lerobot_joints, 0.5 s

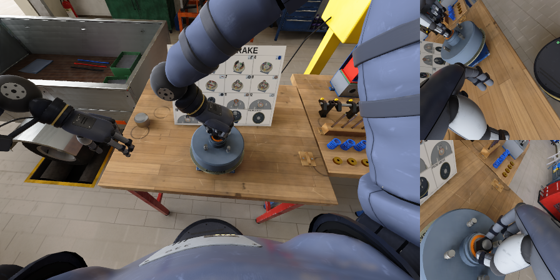R joints 133 -5 -132 106 129 -83 173, 401 -69 1007, 0 -1 -100, -10 -99 1, 10, tips 19 30 125, 16 64 126, 6 45 63, -10 42 56, -22 41 51. L joints 104 74 -109 116 125 -67 -68, 390 250 987, 0 0 -100, 17 99 0, 75, tips 15 -2 124, 24 -92 125, 6 -92 125, -10 -40 66, -21 -39 60. Torso joints 694. Base. Head -7 56. Camera 121 -8 1393, 55 -7 -83, -13 -99 0
{"right_j1.pos": 133.0, "right_j2.pos": -4.9, "right_j3.pos": -132.2, "right_j4.pos": 105.7, "right_j5.pos": 129.2, "right_j6.pos": -82.5, "right_j7.pos": 172.6, "right_grip.pos": 10, "right_thumb_x.pos": 18.6, "right_thumb_y.pos": 30.1, "right_thumb_z.pos": 124.5, "right_index_x.pos": 16.1, "right_index_y.pos": 64.4, "right_index_z.pos": 125.6, "right_middle_x.pos": 6.1, "right_middle_y.pos": 44.9, "right_middle_z.pos": 62.6, "right_ring_x.pos": -10.2, "right_ring_y.pos": 42.3, "right_ring_z.pos": 56.1, "right_little_x.pos": -21.8, "right_little_y.pos": 41.4, "right_little_z.pos": 50.9, "left_j1.pos": 104.2, "left_j2.pos": 74.2, "left_j3.pos": -108.6, "left_j4.pos": 116.0, "left_j5.pos": 125.4, "left_j6.pos": -66.7, "left_j7.pos": -67.7, "left_grip.pos": 78, "left_thumb_x.pos": 14.9, "left_thumb_y.pos": -1.6, "left_thumb_z.pos": 124.4, "left_index_x.pos": 23.9, "left_index_y.pos": -91.8, "left_index_z.pos": 125.3, "left_middle_x.pos": 6.4, "left_middle_y.pos": -91.9, "left_middle_z.pos": 125.4, "left_ring_x.pos": -9.9, "left_ring_y.pos": -39.8, "left_ring_z.pos": 65.9, "left_little_x.pos": -21.5, "left_little_y.pos": -38.7, "left_little_z.pos": 59.7, "t1.pos": 694.1, "forward.pos": 0.0, "left.pos": 0.0, "turn_left.pos": 0.0, "pan.pos": -7.2, "tilt.pos": 56.1}

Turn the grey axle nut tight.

{"right_j1.pos": 133.0, "right_j2.pos": -4.9, "right_j3.pos": -132.2, "right_j4.pos": 105.8, "right_j5.pos": 129.1, "right_j6.pos": -82.5, "right_j7.pos": 172.6, "right_grip.pos": 19, "right_thumb_x.pos": 15.3, "right_thumb_y.pos": 22.9, "right_thumb_z.pos": 123.7, "right_index_x.pos": 16.4, "right_index_y.pos": 69.1, "right_index_z.pos": 125.6, "right_middle_x.pos": 6.1, "right_middle_y.pos": 42.9, "right_middle_z.pos": 69.6, "right_ring_x.pos": -10.1, "right_ring_y.pos": 40.3, "right_ring_z.pos": 59.4, "right_little_x.pos": -21.1, "right_little_y.pos": 38.5, "right_little_z.pos": 54.7, "left_j1.pos": 104.2, "left_j2.pos": 74.2, "left_j3.pos": -108.6, "left_j4.pos": 116.0, "left_j5.pos": 125.4, "left_j6.pos": -66.7, "left_j7.pos": -67.7, "left_grip.pos": 78, "left_thumb_x.pos": 14.8, "left_thumb_y.pos": -1.2, "left_thumb_z.pos": 123.9, "left_index_x.pos": 24.0, "left_index_y.pos": -91.9, "left_index_z.pos": 125.2, "left_middle_x.pos": 6.2, "left_middle_y.pos": -92.3, "left_middle_z.pos": 125.3, "left_ring_x.pos": -10.0, "left_ring_y.pos": -39.9, "left_ring_z.pos": 65.5, "left_little_x.pos": -21.1, "left_little_y.pos": -39.1, "left_little_z.pos": 59.3, "t1.pos": 694.1, "forward.pos": -0.1, "left.pos": 0.0, "turn_left.pos": 0.0, "pan.pos": -7.1, "tilt.pos": 56.1}
